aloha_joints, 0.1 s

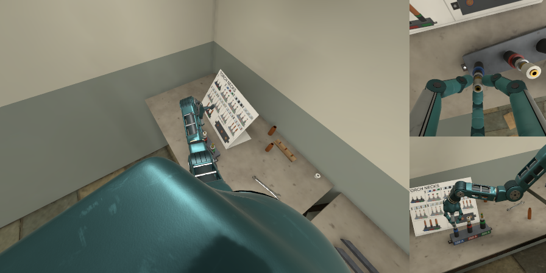R joints -63 37 70 -21 -70 -149, 375 478 131, 3 1 -100, -85 -53 -3, 17, tips 0 -18 152, 15 8 153, -14 8 152. Torso joints 787. Base. Camera 75 53 817, 34 40 -85, 76 -65 0
[-1.092, 0.643, 1.216, -0.374, -1.225, -2.602, 0.12, 0.000, -0.018, 0.152, 0.015, 0.008, 0.153, -0.014, 0.008, 0.152, 0.787, 0.000, 0.000, 0.000]

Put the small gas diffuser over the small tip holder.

[-1.092, 0.642, 1.217, -0.374, -1.226, -2.602, 0.18, 0.000, -0.022, 0.152, 0.020, 0.011, 0.153, -0.019, 0.011, 0.152, 0.787, 0.000, 0.000, 0.000]
